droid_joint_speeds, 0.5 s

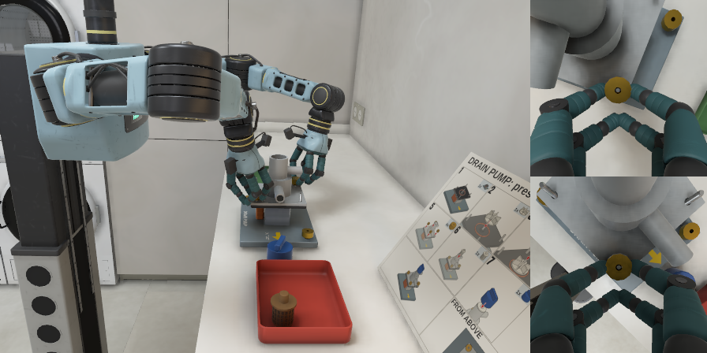R joints 103 42 -110 129 80 -63 130, 385 -66 106, 18 19 -97, 75 -66 1, 19, tips 18 -17 130, 19 18 131, -19 5 126, -19 -4 126. L joints 90 16 -98 63 107 -88 -23, 520 61 106, -23 -9 -97, -35 94 0, 19, tips 18 17 130, 19 -18 130, -19 -4 125, -19 6 126. Torso joints 799. Base. Camera 377 -920 463, 4 94 -34, 100 -3 4

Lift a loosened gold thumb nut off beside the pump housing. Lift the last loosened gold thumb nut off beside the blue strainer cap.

[-0.08, 0.07, 0.04, -0.21, 0.34, 0.06, -1.35, 0.97, 0.000, -0.010, 0.007, 0.000, 0.012, 0.012, 0.000, 0.012, 0.012, 0.000, -0.012, 0.010, 0.00, 0.46, 0.00, 0.65, -0.11, 0.45, 1.68, 0.96, -0.001, 0.014, 0.013, 0.000, -0.018, 0.022, 0.000, -0.018, 0.021, 0.000, 0.018, 0.022, 0.010, 0.000, 0.000, 0.000]
